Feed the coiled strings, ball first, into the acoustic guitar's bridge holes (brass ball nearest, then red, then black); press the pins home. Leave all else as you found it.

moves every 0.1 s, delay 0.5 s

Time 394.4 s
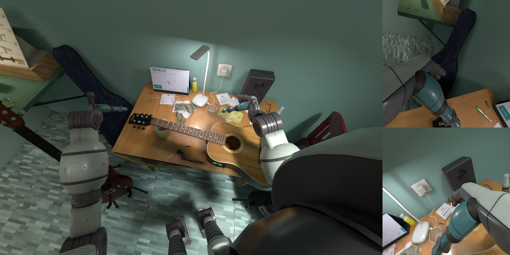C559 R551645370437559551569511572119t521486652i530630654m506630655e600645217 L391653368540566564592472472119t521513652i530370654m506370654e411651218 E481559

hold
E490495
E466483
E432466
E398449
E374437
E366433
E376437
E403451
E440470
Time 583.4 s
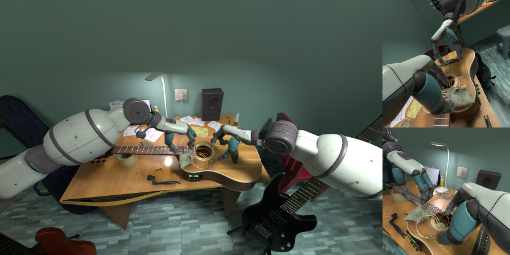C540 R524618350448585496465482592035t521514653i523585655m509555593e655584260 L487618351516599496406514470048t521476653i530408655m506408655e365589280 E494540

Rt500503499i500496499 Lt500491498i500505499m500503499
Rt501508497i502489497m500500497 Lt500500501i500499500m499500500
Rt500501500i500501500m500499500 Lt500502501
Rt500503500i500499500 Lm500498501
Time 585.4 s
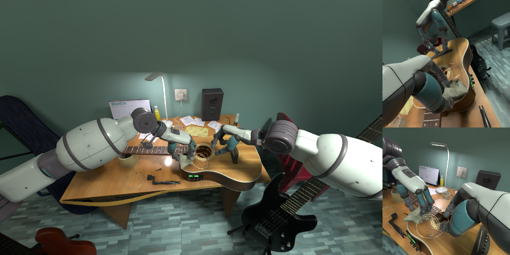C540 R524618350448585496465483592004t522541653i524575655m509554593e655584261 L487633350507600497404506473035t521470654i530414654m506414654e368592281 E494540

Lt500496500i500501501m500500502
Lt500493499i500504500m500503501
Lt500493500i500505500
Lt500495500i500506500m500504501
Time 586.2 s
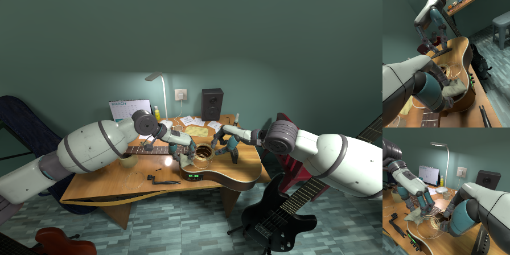C540 R524618350448585496465482592004t522541653i524575655m509554593e655584261 L487634351507600498404507473031t521467653i530415655m506415654e368593281 E494540

Lt500495500i500506500m500505500
L498506500t500495500i500506500m500505500
Lt500495500i500506500
Lt500495500i500507500m500504501
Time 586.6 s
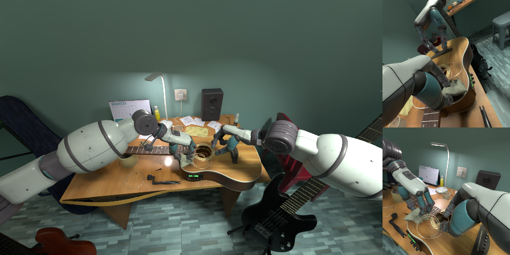C540 R524618350448585496465482592004t522541653i524575655m509554593e655584261 L487634351508600498404507473023t522462653i530421655m506416654e368593281 E494540

Lt500495500i500507500
Lt500495500i500508499m500504501
Lt500495500m500505500
Li500506498m500505500
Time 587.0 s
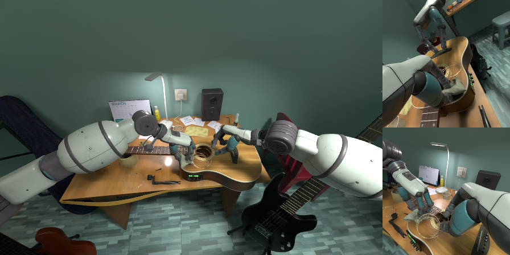C540 R524618350448585496465482592004t522541653i524575655m509554593e655584261 L487634350507600498404506473013t522458653i530427655m506420654e368593280 E494540

Lt500498499m500506500
Lm500506500
Li500505499m500506500
Lm500506499
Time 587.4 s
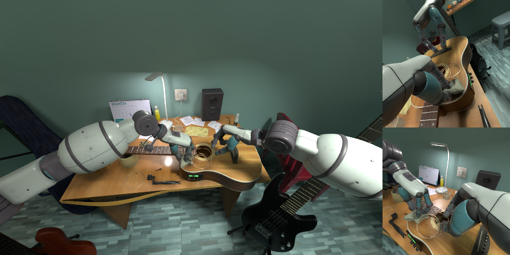C540 R524618350448585496465482592004t522541653i524575655m509554593e655584261 L487635350507600497404506473003t522453654i530433656m506425655e368593281 E494540

Lm500506499
Lt501483495i499512496m500504498
Lt503471489i498520492m500507496
Lt504462483i498526488m501509494
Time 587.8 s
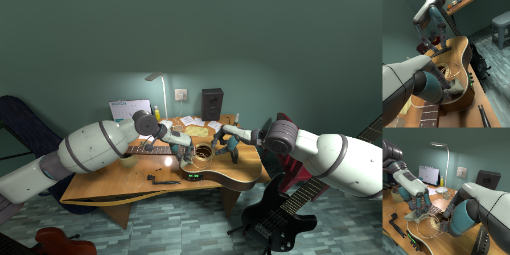C540 R524618350448585496465482592004t522541653i524575655m509554593e655584261 L487635350507600497404506473000t522453654i530434656m506432655e368593281 E494540

Lt504462483
Li495523489
hold
hold
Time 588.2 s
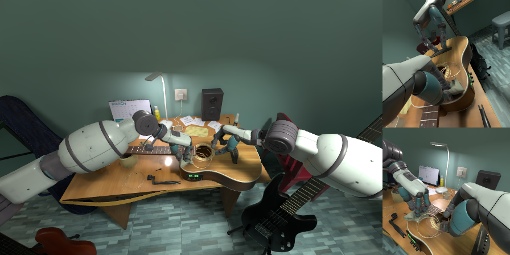C540 R524618350448585496465482592004t522541653i524575655m509554593e655584261 L487635350507600497404506473000t522454654i530436655m506438654e368593281 E494540

hold
Li498525488
hold
hold
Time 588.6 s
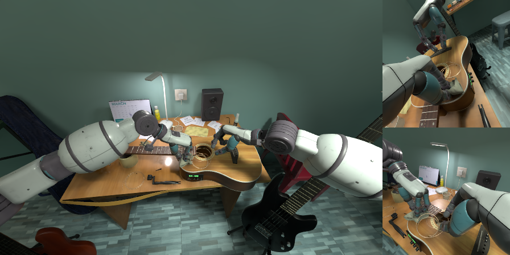C540 R524618350448585496465482592004t522541653i524575655m509554593e655584261 L487635350507600497404505473000t519452654i531438655m506438653e368593281 E494540

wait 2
L500496500
L500491500
L501485500
L502482499e499490505
L504479498e499489506
L504477498e499489506
L504477498
L503478498
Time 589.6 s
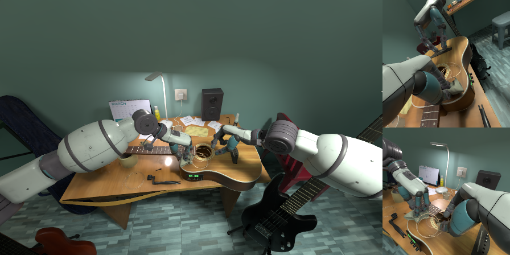C540 R524618350448585496465483592004t522541653i524575655m509554593e655584261 L487634350507600497404505473000t519451654i531437655m507438653e368592281 E494540

L502486499
hold
hold
hold
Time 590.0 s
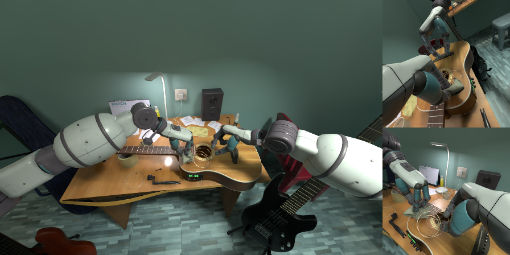C540 R524618350448585496465482592004t522541653i524575655m509554593e655584261 L488626350507600497404506473000t519451654i531437655m507438653e368589283 E494540

hold
hold
hold
hold
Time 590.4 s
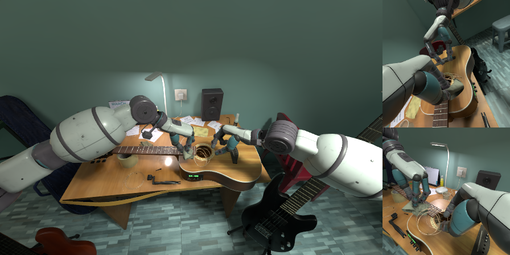C540 R524618350448585496465482592004t522541653i524575655m509554593e655584261 L489619349507600497404505472000t519451654i531437655m507437653e368586285 E494540

hold
hold
hold
hold
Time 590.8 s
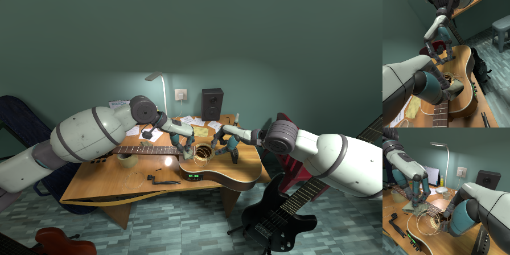C540 R524618350448585496465483592004t522541653i524575655m509554593e655584261 L489619349507600497404505472000t519451654i531437655m507437653e368586284 E494540

hold
hold
hold
hold
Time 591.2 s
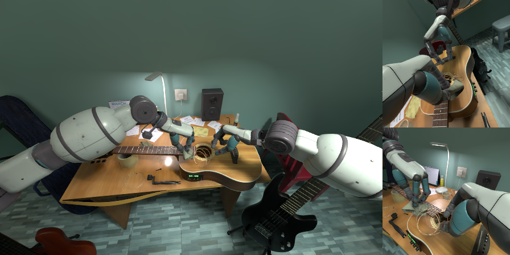C540 R524618350448585496465483592004t522541653i524575655m509554593e655584261 L489619349507600497404505472000t519451654i531437655m507438653e368586284 E494540

hold
hold
hold
hold
